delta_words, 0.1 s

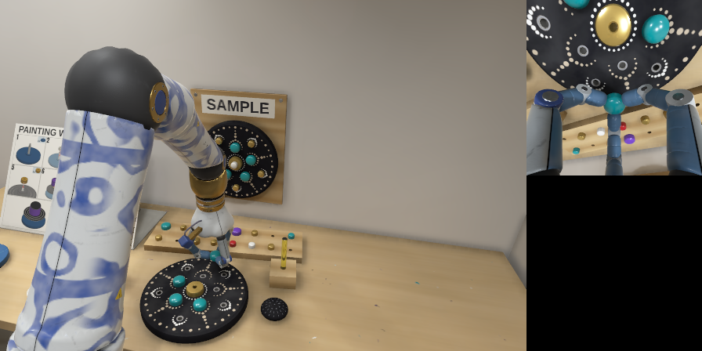R -102 522 631, 2 100 6, -53 -4 84, 22, tips 0 -19 131, 17 10 131, -16 9 131. Base. Camera 1377, 1 44 90, 100 -1 0

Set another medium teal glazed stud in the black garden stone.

R left 20 down 11 near 21 tipnear 4 cw 4 tipleft 1 close 15t500506497i492496496m509496495 B500500500
